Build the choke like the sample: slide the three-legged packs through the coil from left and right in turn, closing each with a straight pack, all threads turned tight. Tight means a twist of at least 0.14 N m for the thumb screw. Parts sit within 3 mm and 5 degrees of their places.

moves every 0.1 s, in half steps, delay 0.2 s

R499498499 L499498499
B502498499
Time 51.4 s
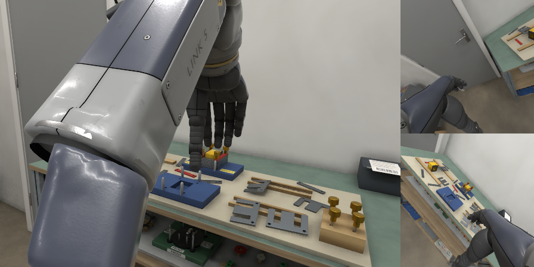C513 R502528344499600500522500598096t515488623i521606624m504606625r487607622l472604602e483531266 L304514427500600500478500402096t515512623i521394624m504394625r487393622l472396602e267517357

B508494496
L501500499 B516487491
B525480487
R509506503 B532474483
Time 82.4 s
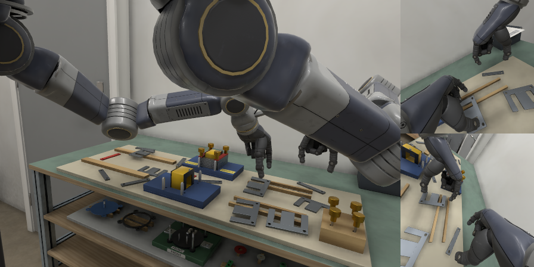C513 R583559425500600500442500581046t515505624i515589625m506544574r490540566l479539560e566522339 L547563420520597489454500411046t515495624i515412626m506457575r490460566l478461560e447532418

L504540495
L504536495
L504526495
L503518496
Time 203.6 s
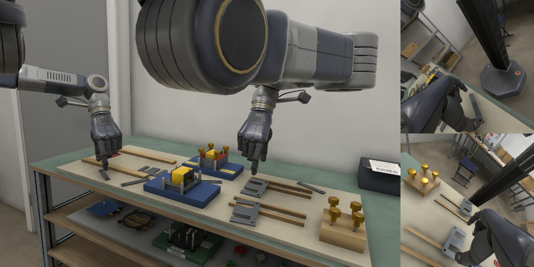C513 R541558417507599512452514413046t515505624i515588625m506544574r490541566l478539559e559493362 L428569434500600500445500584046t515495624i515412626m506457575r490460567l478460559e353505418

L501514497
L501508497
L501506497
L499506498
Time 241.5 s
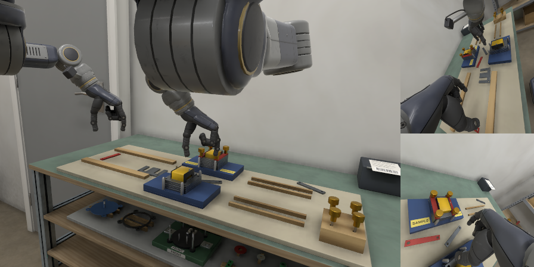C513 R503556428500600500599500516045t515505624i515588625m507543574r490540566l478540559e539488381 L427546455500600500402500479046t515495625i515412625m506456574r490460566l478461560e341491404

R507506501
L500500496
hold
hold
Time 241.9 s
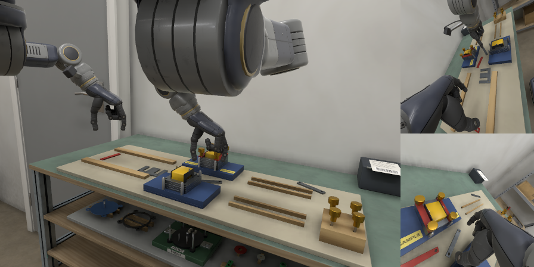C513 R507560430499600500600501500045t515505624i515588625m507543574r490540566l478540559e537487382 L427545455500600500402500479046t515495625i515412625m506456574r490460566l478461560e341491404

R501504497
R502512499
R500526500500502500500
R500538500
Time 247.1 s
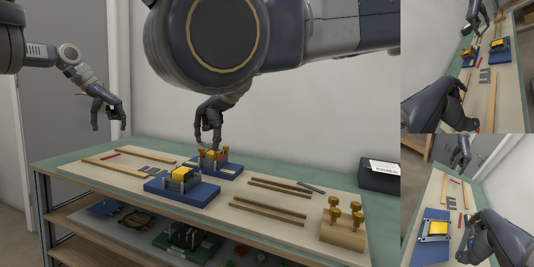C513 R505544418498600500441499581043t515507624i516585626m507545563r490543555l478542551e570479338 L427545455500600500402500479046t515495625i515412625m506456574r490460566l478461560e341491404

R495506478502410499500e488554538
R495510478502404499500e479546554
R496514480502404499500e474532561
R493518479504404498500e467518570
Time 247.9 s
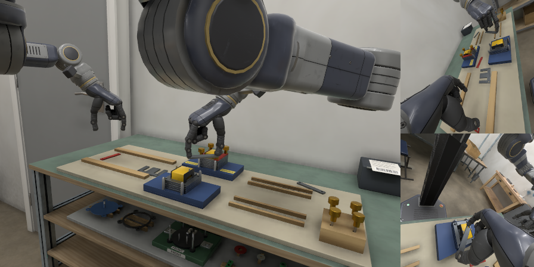C513 R503550410497600501409498458043t515507624i516585626m507545563r490543555l478542551e563500355 L427545455500600500402500479046t515495625i515412625m506456574r490460566l478461560e341491404

R499542485504436498500e468510537
R499536489502456499500e476508526
R500526491500474500500
R502514495500488500500
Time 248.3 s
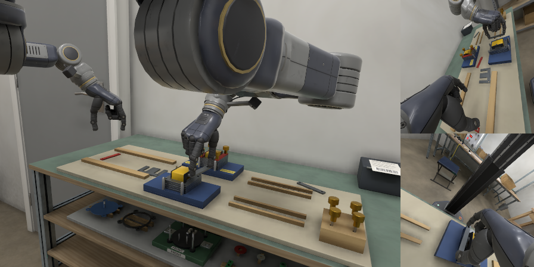C513 R502559406497600501446500416043t515507624i516585626m507545563r490543555l478542551e555501366 L427545455500600500402500479046t515495625i515412625m506456574r490460566l478461560e341491404

hold
hold
hold
R497500499
R496502500
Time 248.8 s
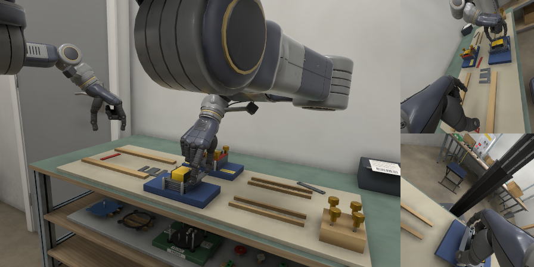C513 R502562406497600501453499412043t515507624i516585626m507545563r490543555l478542551e553502368 L427545455500600500402500479046t515495625i515412625m506456574r490460566l478461560e341491404

R491506500
R488508502502502499500
R488508502
R489504501
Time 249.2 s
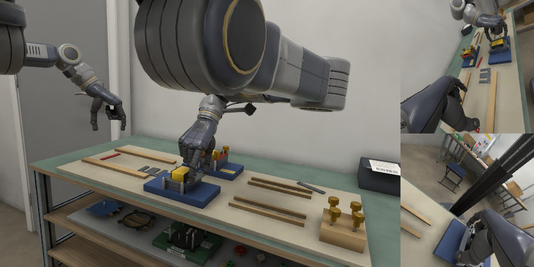C513 R500563406497600501453500412043t515507624i516585626m507545563r490543555l478542551e552503369 L427545455500600500402500479046t515495625i515412625m506456574r490460566l478461560e341491404

R494502501
hold
R499500498t501516499i501485499m500499503r500499502l500499501
Rt500505500i500496500m500498507r500498506l501498503
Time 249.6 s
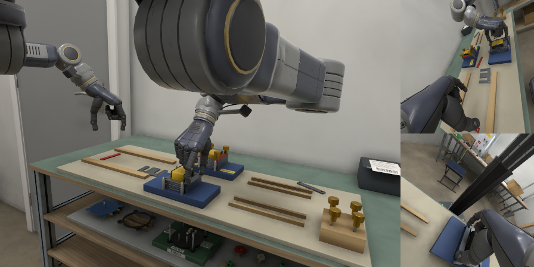C513 R498564407498600502452500412043t515507624i516585626m507545563r490543555l478542551e551504370 L427545455500600500402500479046t515495625i515412625m506456574r490460566l478461560e341491404

Rt500498500i499503500m500500508r500499506l501498507
Rt500497500i499504500m500499508r500498508
Rt500496500i499505500r500499505
Rt500498500r500499503l500500502
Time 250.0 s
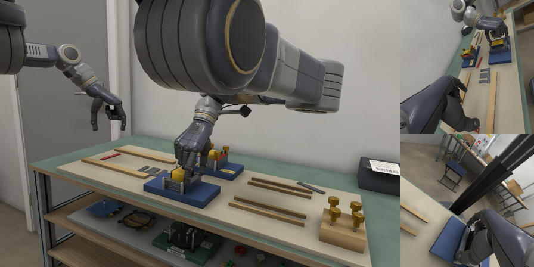C513 R498564407498600502452500412043t515507624i515586626m507544570r490541562l479539556e550504370 L427545455500600500402500479046t515495625i515412625m506456574r490460566l478461560e341491404

Ri500502499
hold
R503498496
R504496495501500502500i500499500
R510496493506500511500
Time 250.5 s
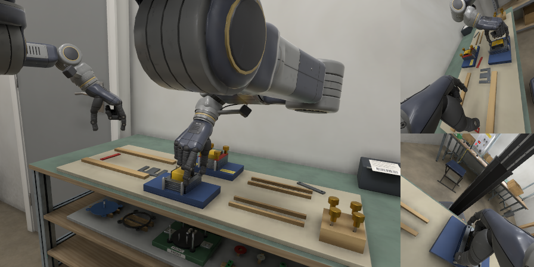C513 R498564407497600502452500412047t515504624i515590625m507543574r490540566l479539559e550504370 L427545455500600500402500479046t515495625i515412625m506456574r490460566l478461560e341491404

R515498490511498521500
R519500488513498525500e532516458
R517502489512500523500t500504500i500494500e526514464
R510504493t500505500
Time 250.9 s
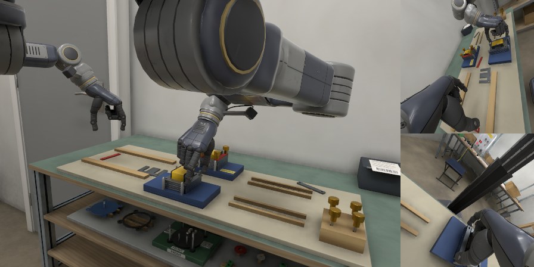C513 R500564407489599506453500412047t515504624i515589625m507543574r490540566l479539559e554506366 L427546455500600500402500479046t515495625i515412625m506456574r490460566l478461560e341491404

R503506496502500504500i500494500
R499506498t500504500
R499504498t500502500i500497500
R497502499t501508500i501491500m500500499r500500499l500500499
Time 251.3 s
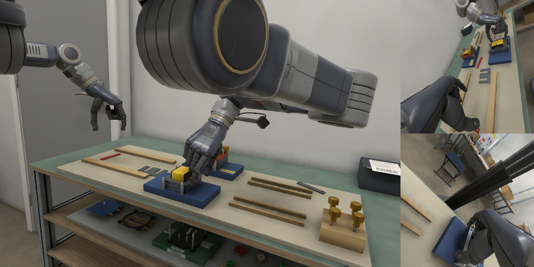C513 R502565406479597511453500412040t515508624i515583625m507543574r490540566l479539559e558508360 L427545455500600500402500479046t515495625i515412625m506456574r490460566l478461560e341491404

R494500501t500501500i500497500m500501500r500500501l501500500
R492500502i500503500r500500501l500500501
R492500502l500500501
R494498501t500499500
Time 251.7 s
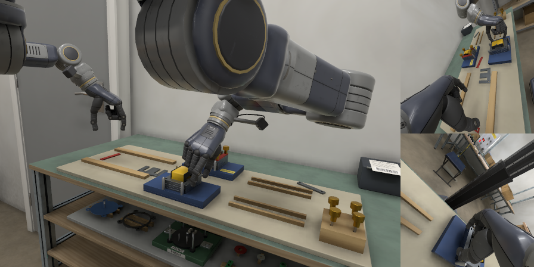C513 R501565406479597511453500412031t515514624i515577625m507543573r490540565l479539559e557508361 L427545455500600500402500479046t515495625i515412625m506456574r490460566l478461560e341491404

R496498500
hold
Rt500496500i500504500
R505496497t500494500i500508500
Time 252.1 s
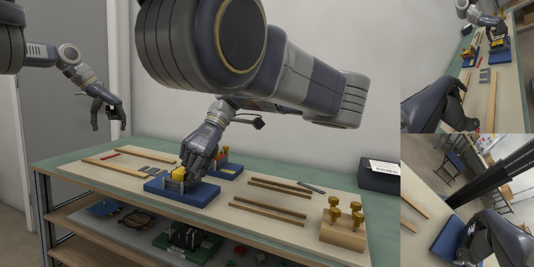C513 R499565407479597511453500412036t515512624i515582625m507544574r490540566l478539560e557509362 L427545455500600500402500479046t515495625i515412625m506456574r490460566l478461560e341491404

R508492494499500498500i500506500
R510484493496500493500
R508472494493500488500
R503460496492500484500
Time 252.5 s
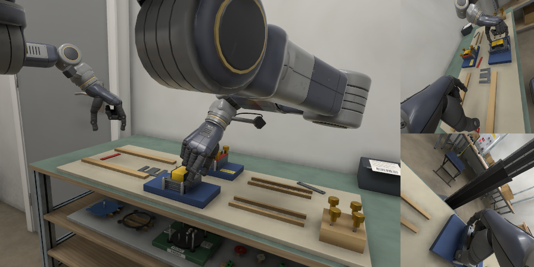C513 R500565407480597511453500412045t515507624i515588625m507544574r490540566l478539560e557508361 L427545455500600500402500479046t515495625i515412625m506456574r490460566l478461560e341491404

R497454499490500481500e483456532
R494458501490500481500
R492466502492500484500
R494478501495500491500e483480520
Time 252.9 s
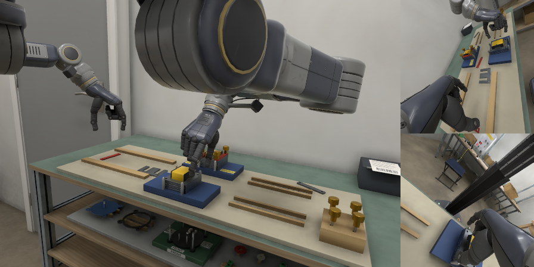C513 R501557406491600504453500412046t515506624i515589625m507544574r490540566l478539560e555501366 L427545455500600500402500479046t515495625i515412625m506456574r490460566l478461560e341491404

R497488499497500495500e490478512
R499494498
hold
hold
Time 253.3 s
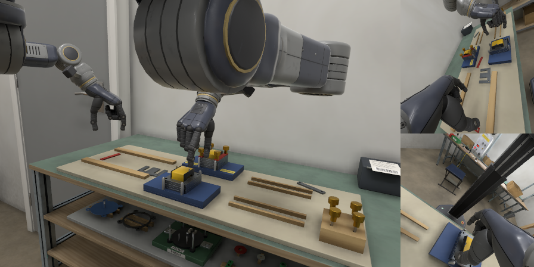C513 R500552407500600500453500412046t515506624i515589625m507544574r490540566l478539560e552495370 L427546455500600500402500479046t515495625i515412625m506456574r490460566l478461560e341491404

hold
R508500498502504499500 L509502495500504500500
R519500501502512499500 L519506492500510500500
R534502505500524500500 L536512488500518500500
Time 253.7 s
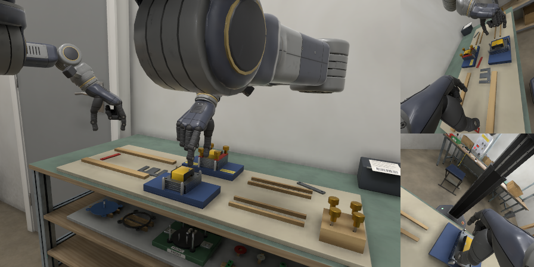C513 R500551407500600500452500412046t515506624i515589625m507544574r490540566l478539560e551495370 L427546455500600500402500480046t515495625i515412625m506456574r490460566l478461560e341491404

R552504509501536502500 L551518482500524500500e529514541
R568506514501548502500 L571524476500534500500e543518556
R580508514500556500500 L584530474500540500500e558524567
R583508515500558500500 L587532472500544500500e568526568
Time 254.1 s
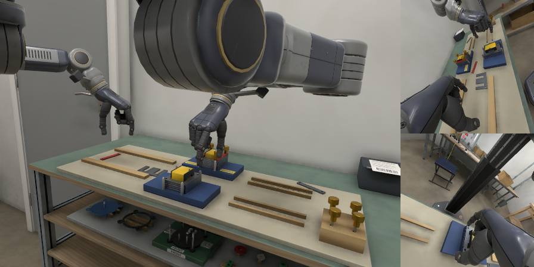C513 R509552409500600500434500425046t515506624i515589625m507544574r490540566l478539560e556496365 L437549452500600499400500495046t515495625i515412625m506456574r490460566l478461560e345494410

R584508517500560500500 L584530471502542499500e571524562
R584508517500560500500 L573526475502536499500e567524550
R584506517502560499500 L558520481502530499500e559518539
R584506517502560499500 L538512487500520500500
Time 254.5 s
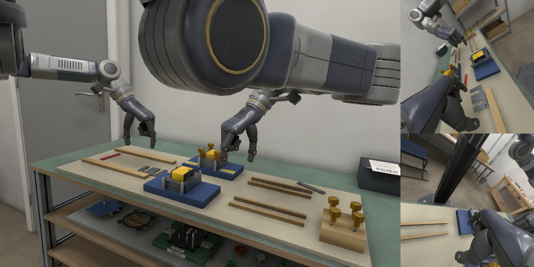C513 R528554413500600499407500462046t515506624i515589625m507544574r490540566l478539560e564498354 L456556447500600499404500528046t515495625i515412625m506456574r490460566l478461560e359499425

R583506515502560499500e516502462 L520508492500510500500
R581506516502560499500e514500470 L509502495
R582506518500558500500e508504477
R582508518500558500500e506508477 L499498498500500500500
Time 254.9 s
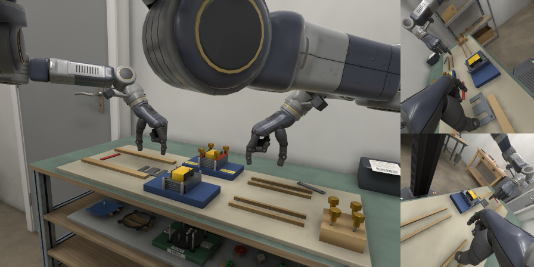C513 R547556417500600500400500508046t515506624i515589625m507544574r490540566l478539560e568499344 L463559445500600500408500540046t515495625i515412625m506456574r490460566l478461560e369502431

R582508518501560497500e507504478
R582506518501560497500e506500486
R582504518502558499500e503502489
R569504515502550499500e502506495
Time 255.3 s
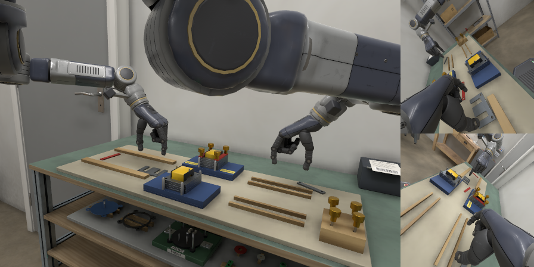C513 R566558422500600499415500552046t515506624i515589625m507544574r490540566l478539560e570500338 L464559444500600500408500540046t515495625i515412625m506456574r490460566l478461560e369502431

R553504510502540499500e502502495
R535502506502526499500
R520500503499516498500
R507500501499508498500
